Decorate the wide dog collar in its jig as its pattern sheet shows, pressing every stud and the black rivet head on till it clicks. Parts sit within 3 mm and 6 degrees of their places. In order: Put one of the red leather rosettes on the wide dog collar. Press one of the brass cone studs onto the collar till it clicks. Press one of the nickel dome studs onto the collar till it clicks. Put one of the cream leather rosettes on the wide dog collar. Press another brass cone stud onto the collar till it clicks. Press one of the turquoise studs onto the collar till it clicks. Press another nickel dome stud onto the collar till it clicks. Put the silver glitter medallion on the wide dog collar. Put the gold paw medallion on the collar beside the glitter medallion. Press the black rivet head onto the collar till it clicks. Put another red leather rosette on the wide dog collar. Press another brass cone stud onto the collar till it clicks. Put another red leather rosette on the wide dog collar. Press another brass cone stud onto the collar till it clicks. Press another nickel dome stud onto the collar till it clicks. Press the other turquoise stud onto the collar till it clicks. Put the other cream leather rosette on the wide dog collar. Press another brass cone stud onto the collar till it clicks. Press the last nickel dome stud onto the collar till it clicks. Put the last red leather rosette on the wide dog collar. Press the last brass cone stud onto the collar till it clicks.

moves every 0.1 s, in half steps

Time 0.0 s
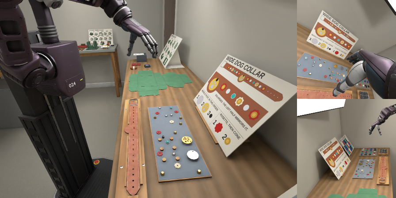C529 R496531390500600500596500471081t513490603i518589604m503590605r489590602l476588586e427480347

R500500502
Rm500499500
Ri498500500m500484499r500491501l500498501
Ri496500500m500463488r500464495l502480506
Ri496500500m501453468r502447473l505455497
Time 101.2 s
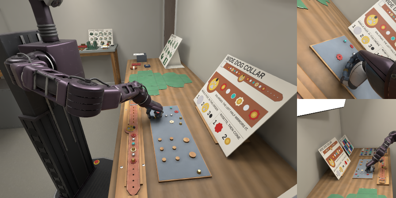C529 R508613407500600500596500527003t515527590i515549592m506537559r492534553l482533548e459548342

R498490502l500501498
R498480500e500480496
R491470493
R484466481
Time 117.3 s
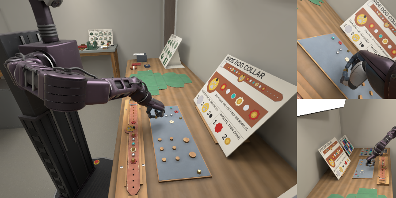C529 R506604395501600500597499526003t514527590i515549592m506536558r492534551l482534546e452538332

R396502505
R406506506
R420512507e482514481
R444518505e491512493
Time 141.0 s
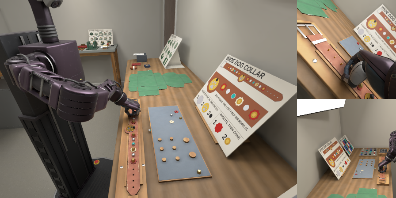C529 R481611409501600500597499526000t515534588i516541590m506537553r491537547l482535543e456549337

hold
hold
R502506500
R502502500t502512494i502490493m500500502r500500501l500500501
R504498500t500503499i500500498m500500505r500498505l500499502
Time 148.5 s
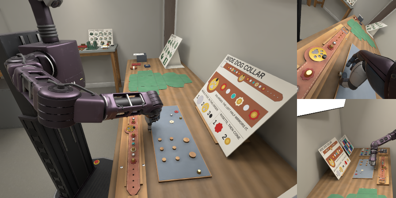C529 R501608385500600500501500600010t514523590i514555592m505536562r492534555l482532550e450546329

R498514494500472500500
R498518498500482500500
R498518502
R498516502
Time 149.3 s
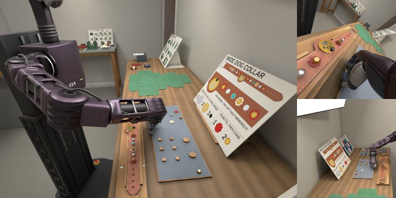C529 R501614384500600500487500599009t514524590i515554592m505536562r492534555l482532550e452550332

R500500502500496500500i500495500
Ri500495500
Rt500501500i500495500
R498500502t500497500i500499499
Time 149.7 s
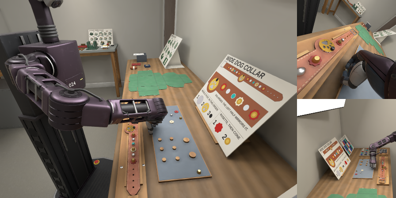C529 R501614384499600500485500599003t514527591i515549593m505536562r492534555l482532550e452550332

Rt500500499i500498498m500500499r500500499
Rm500500498r500500498l500501499
Rt500502499i500497499m500500497r500500497l500500498
hold
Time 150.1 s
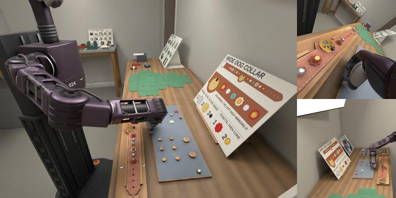C529 R501614384499600500485500599004t514526590i515549591m506536560r492534553l482533548e452550332

Rm500500498l500501498
Rm500500498r500501499
hold
hold
R498494502
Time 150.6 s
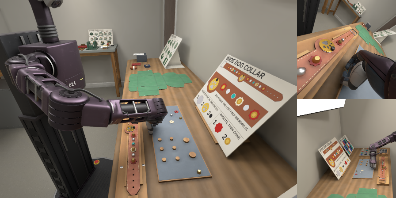C529 R501614384499600500485500599004t514526590i515548592m506536558r492535551l482534547e452550332

R498488502
R498480502
R498474502
R500472502
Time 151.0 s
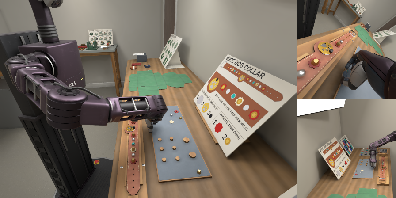C529 R501611384500600500485500599004t514526590i515548592m506536558r492535551l482534547e452549331

R500472502
R500470502498506500500
R502470504498512500500e495478492
R508480503500520500500e498480494
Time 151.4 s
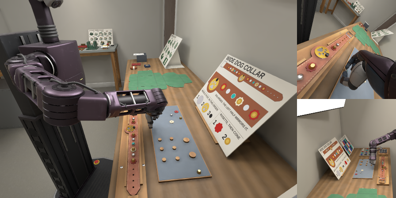C529 R501605384500600499489501599004t514526590i515548592m506536558r492535551l482534547e451545330

R512492503500528500500
R514498503500536500500
R514500505500540498500
R514500505500540498500
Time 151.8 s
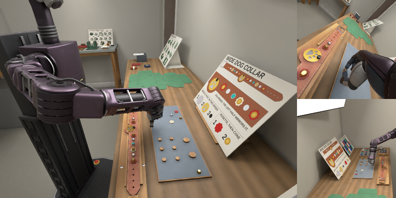C529 R504604384500600499513501599004t514526590i515548592m506536558r492535551l482534547e449543329

R516498505500540500500
R516498503500540500500e498478498
R516498503500540498500e500472500
R514500505500540498500e498468500
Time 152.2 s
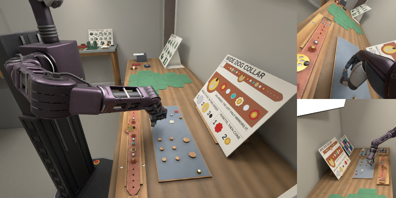C529 R508604384500600500541501591004t514526590i515548592m506536558r492535551l482534547e449538328

R514500505500540500500e505466508
R516498505500540500500
R516500505500540500500
R514508503500536500500e512470519
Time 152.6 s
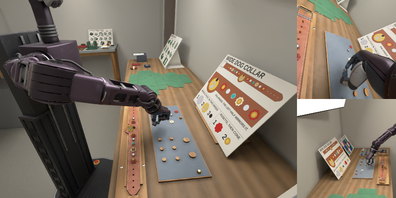C529 R511604385499600500565500576004t514526590i515548592m506536558r492535551l482534547e451531331

R510518503498530500500e511486517
R508526503498522498500e511508511
R504530502500514498500t501503500i501497499e506520503
R502524502e502524498
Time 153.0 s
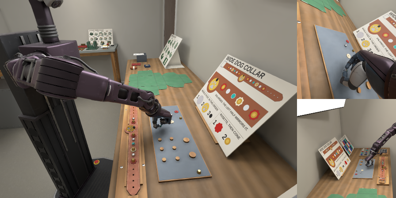C529 R513609385500600500577500564004t515526590i515548592m506536558r492535551l482534547e453531333

R500518502500502500500e500524496
R498510502e500520496
R498506502e495518492
hold
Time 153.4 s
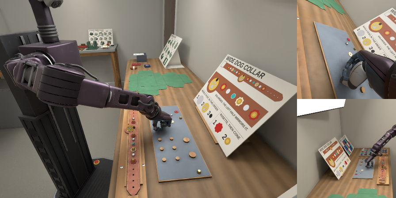C529 R513612385500600500577500563003t515526591i516548592m506536558r492535551l482534547e452535332

hold
R498500502
hold
hold
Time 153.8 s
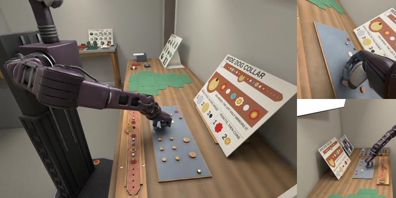C529 R513612385500600500577500563003t515526591i516548592m506536558r492535551l482534547e452536332

Rt500501499i500498499
Rt500499500i500499500
Rt500498500i500502500
Rt500496500i500505500
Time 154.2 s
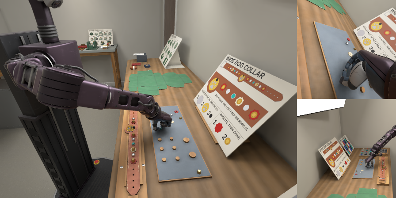C529 R513612385500600500577500563004t515525591i516548592m506536558r492535551l482534547e452536332

Rt500496500
Rt500499500i499505500m500500501r500500501l500500501
Rm500500503r500500502
Rt499502500m500500504l500500501
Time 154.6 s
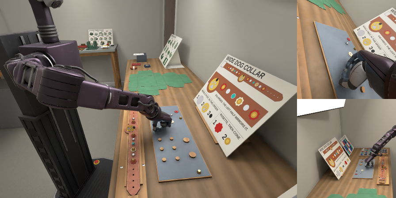C529 R513612385500600500577500563010t515523591i515554592m506536559r492535552l482534547e452536332

R498496502r500500502l500500501
R498494502l500500501
R498486502m500500501l500500501
R498478502r500499501l501499502
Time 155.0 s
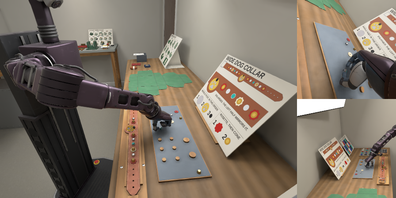C529 R513611385500600500577500563009t514524591i515555592m506536562r492535554l482534548e452535332

R504468498
R513460487
R515464483
R509480489
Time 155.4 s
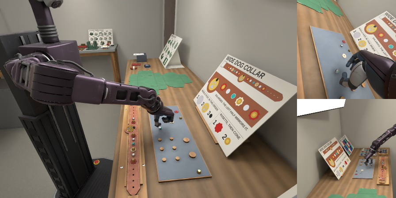C529 R515604382500600500577500563009t514524591i515555592m506536562r492534555l482533550e450532330

hold
hold
R498500504
hold
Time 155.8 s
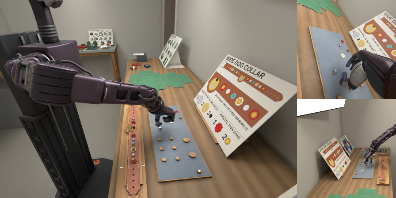C529 R516604382500600500577500563009t514524591i515555592m506536562r492534555l482533550e450532330

Rt511505502i499507503m499500505r500500501
Rt530519499i500531507m498508526r499500513l500499503
Rt538534490i502550500m498544542r497522540l497506524
Rt529545478i507550489m498581525r493565540l489533537
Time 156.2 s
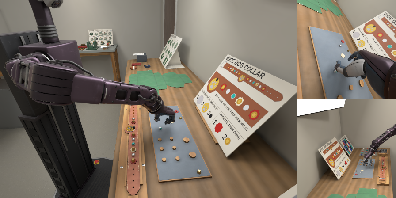C529 R516604382500600500577500563018t550547588i515595598m503560601r490541586l484534566e450532330

Rt507546471i507532485m500579498r494582514l482563521
Rt493533477i506514490r497562489l485560500
Rt493514488l494532491
Rt496500501i498494506m500501500r500508493l499510493
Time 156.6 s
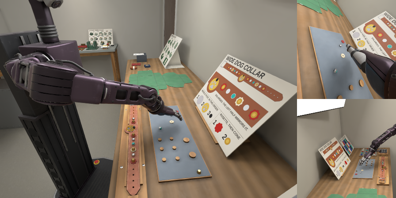C529 R516604382500600500577500563022t551586561i522617585m503624590r486616587l465596578e450532330

Rt496488509i492468520m499465516r500484510l501497502
Rt490477512i493441522m500425503r503445512l506468510
Rt481468508i496435511m502421471r506421485l514440494
Rt473464497m503451460r505439458l514445472
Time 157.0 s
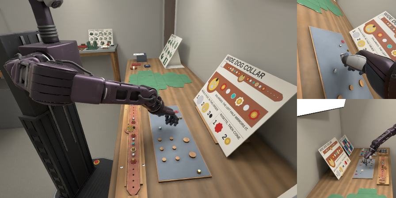C529 R516604382500600500577500563000t540565574i514563608m503551593r488561597l465559587e450532330

Rt480474495i500480497l517473466
Rt488484497r501496480l506496479
Rt495494498i500498500m500500495r500500494
R496500504t497497498i501496499l500500496
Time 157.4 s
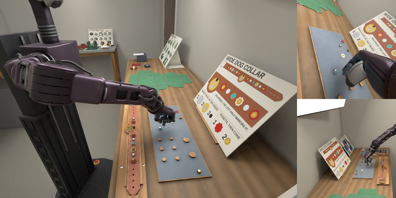C529 R516604382500600500577500563000t519538569i514543605m505537564r492534556l481533552e450532330

R487506509i500497499
R479512516
R483510513
hold
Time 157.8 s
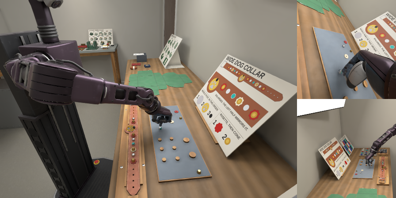C529 R513605384500600500577500563000t518537567i514540604m505537563r491534555l482533550e450532330

hold
hold
R498504502
R498510502e504498506
R500510502e504498506
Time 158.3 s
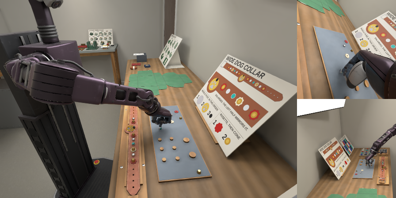C529 R513607384500600500577500564000t518537567i514540604m505537563r491534555l482533550e451532330

R500506502e502502502
R496504504i500501500
R494502504
R493502507i500502501
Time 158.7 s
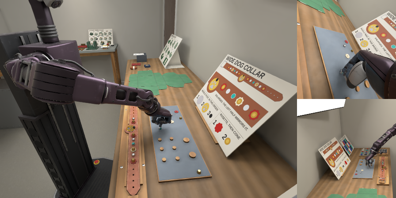C529 R513607385500600500577500563000t518537567i514541604m505537563r491534555l482533550e451532331

R491502507i499503501
R489502509i500502501
R489502509i500497499
R491504509
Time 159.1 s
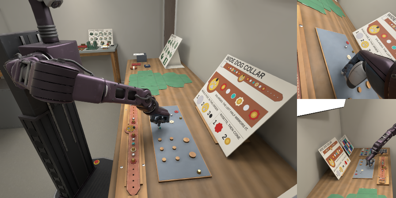C529 R511607386500600500577500564000t518537567i514541605m505537563r491534555l482533550e451532331

R493506507
R491506507i500499500
R490504505
R494496504
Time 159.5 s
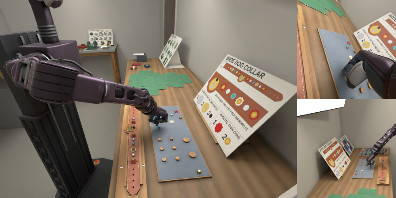C529 R509608387500600500577500564000t518537567i515538604m505537563r491534555l482533550e451532331

R500486500i500501500
R507474489
R512470477
R515474469
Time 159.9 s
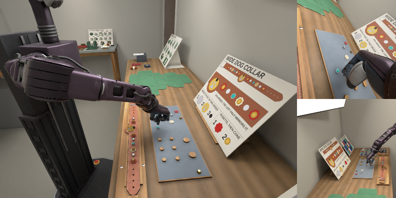C529 R511603384500600500577500563000t518537568i515538604m505537563r491534555l482533550e449530329

R515482469
R508492481
R502496496
hold
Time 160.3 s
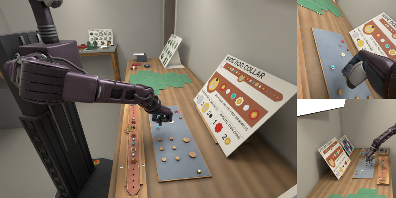C529 R513601380500600500577500564000t518537568i515538604m505537563r491534555l482533550e448530328

hold
Rt500501502i499504502
Rt499499514i498516504
Rt497485532i497530504
Rt496461534i499538501
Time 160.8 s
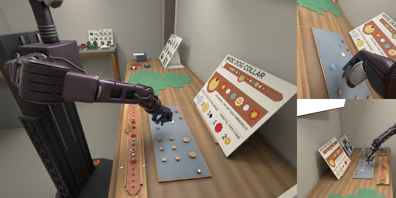C529 R513601380500600500577500563000t517535583i513553608m505537563r491534555l482533550e448530328

Rt497457521i500536496l501500500
Rt498467504
Rt499485497
hold
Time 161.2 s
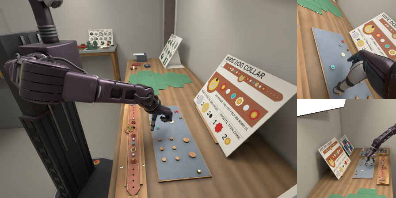C529 R513601380500600500577500563057t513492604i513587605m505537563r491534555l482533550e448530328

hold
Rt500499500
hold
hold
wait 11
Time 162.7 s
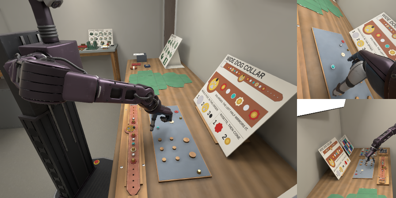C529 R513601380500600500577500563060t513490603i513587604m505537563r491534555l482533550e448530328

R498500504500504500500t500505501i500496501
R497502508500510500500t500511499i500489496
R493504513500520500500t500514493i500488491
R492506519500528500500t500513488i500490488e504502504
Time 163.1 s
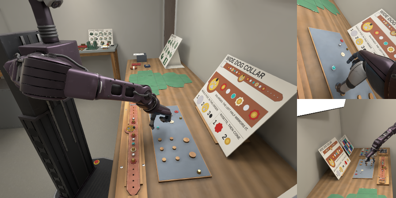C529 R512602381499600500583500555039t513503600i513573599m505537563r491534555l482533550e448528329

R490508523498534500500t500510488i500491489
R492510523500538498500t501511493i501490495
R492518521500536498500t501511497i501490498
R492526519500530500500t501510499i502488500
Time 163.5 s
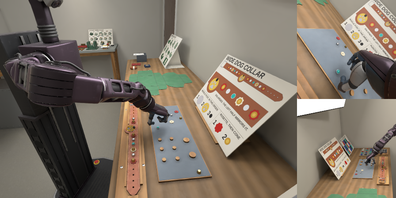C529 R511605385500600500594500533020t514516591i514562592m505537563r491534555l482533550e450533329

R495528514500522500500t501510499i501494499
R497526510500514498500i500495500
R497516506t499496500i500498499m500500499r500500499l500500499
R496506504500502500500t499496500i500498500r500499500
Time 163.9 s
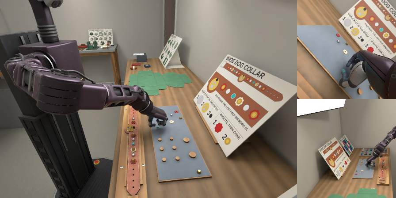C529 R510610387500600500597500525013t514521590i514555591m505537562r491534555l482533550e451538331

R498500502t500500501r500500501
Rt501503500r500500501
Rt501504500m500500501
R500502502t500501499i500497499m500499500r500500499
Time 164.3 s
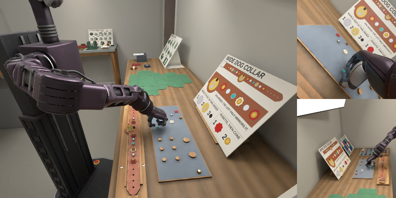C529 R510610387500600500597500525010t515523591i515555592m505537562r492534556l482533550e451538331

R500506502t500502500i500499500m500500501r500500499
R500510502t500502499i501498499m500500499
R500512502t500501500i500501500m500501500
R500510502
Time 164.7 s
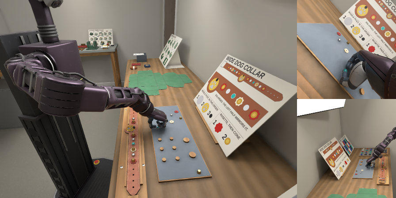C529 R510612387500600500597500525008t515525590i515553591m505537562r492534555l482533550e452540331

R500506502m500500501r500500501
R498504502500498500500t500504500i500496500l500500501
R498502504500496500500
Rt500504500i500496500
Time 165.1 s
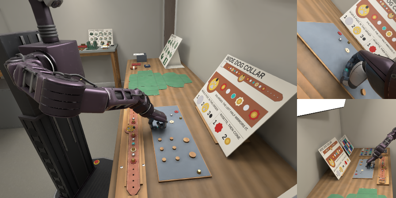C529 R510613387500600500597500526004t515527590i515551591m505536563r492534556l482533550e452541331

Ri501496500
Rt500497500i500497500
Rt500499499i500498499m500500499r500500499l501500499
Rt500501499m500500497r500500498l501500498
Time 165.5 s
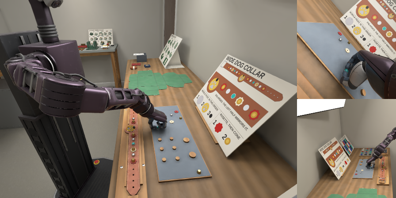C529 R510613387500600500596500526004t515526590i515549591m505536562r492534556l482533550e452541331

Rt500503499i500498499r500500497
R498494502m500500497l500500498
R498486502r500500498l500500498
R495474506m500500498r500501498e498478498
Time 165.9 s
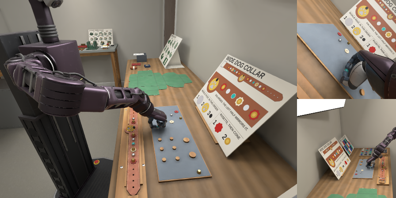C529 R510611387500600500596500526003t514527590i515549592m505537559r492533553l482533547e452540331

R483466513i500497499l500501499e496472496
R464464527l500501499e496476496
R441468543e498484498
R425478559e507498509
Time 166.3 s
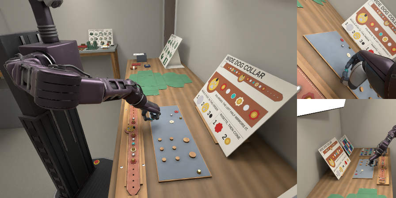C529 R502605393500600500596500526003t514527590i515549592m505537558r492534552l482534546e451535330

R413490568500502500500e516506519
R413500566
R424508557
R440516545
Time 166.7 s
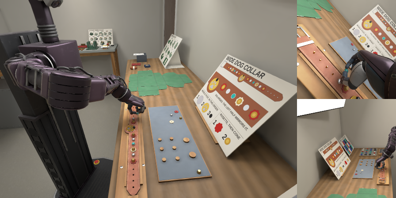C529 R485605406500600500597500525003t514527590i515549592m505537558r492534551l482534546e455538335

R461518531
R477516518
hold
hold
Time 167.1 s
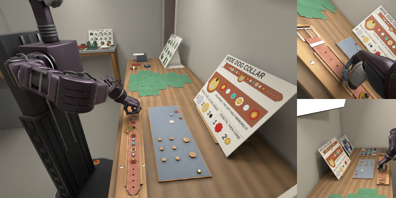C529 R481608408500600500597500525003t514527590i515549592m505537558r492534551l482534546e457543337

hold
R498502504
R498506504
R498508504
R498506502
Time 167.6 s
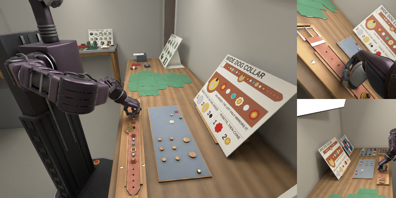C529 R481609409500600500597500525003t514527590i515549592m505537558r492534551l482534546e457543338

R498506502
R500506502
R500506502
R500504502
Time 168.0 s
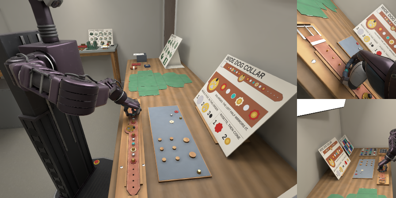C529 R481610409500600500597500526003t514527590i515549592m505537558r492534551l482534546e457544338

hold
R498502502498502500500
hold
R498502502500500500500
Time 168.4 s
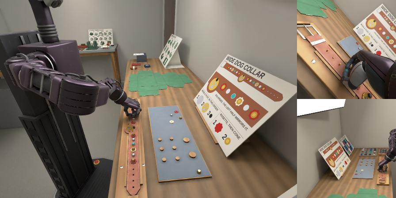C529 R481610409500600500597500525003t514527590i515549592m505537558r492534551l482534546e457544338

hold
hold
R500506502t501507497i501493496
R500510502t502514494i503487492m500500499r500500499e502502506
R498514502t503520489i504483488m500500498r500500498l500500498
